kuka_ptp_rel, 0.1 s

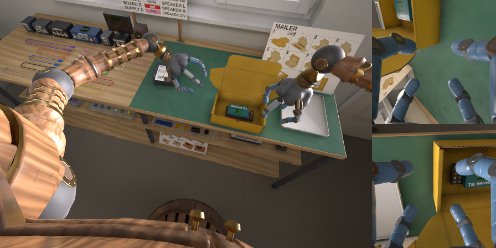R joints 55 83 -99 108 85 -77 9, 649 -237 895, 0 14 -99, 72 69 10, 92, tips 0 -55 179, 57 0 179, -1 56 179, -56 0 179. L joints 50 67 -92 79 117 -63 -31, 745 134 872, -2 -78 -63, -70 46 -55, 79, tips 0 49 179, 49 0 179, 0 -50 179, -50 0 179. Torso joints 313. Base. Camera 103 18 1542, 50 14 -86, 26 -97 0

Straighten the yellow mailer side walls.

R: PTP_REL {A1 1.80, A2 -3.13, A3 1.84, A4 -1.32, A5 3.12, A6 1.74, A7 -4.30}
R: GRIP(71.5)
R: SET_thumb({thumb_x 0.0, thumb_y 2.5, thumb_z 0.4})
R: SET_index({index_x -1.4, index_y 0.0, index_z 0.5})
R: SET_middle({middle_x -0.4, middle_y -1.9, middle_z 0.4})
R: SET_ring({ring_x 2.1, ring_y 0.0, ring_z 0.5})
L: PTP_REL {A1 -0.33, A2 -0.09, A3 0.02, A4 0.28, A5 -0.31, A6 0.37, A7 0.53}
L: GRIP(79.6)
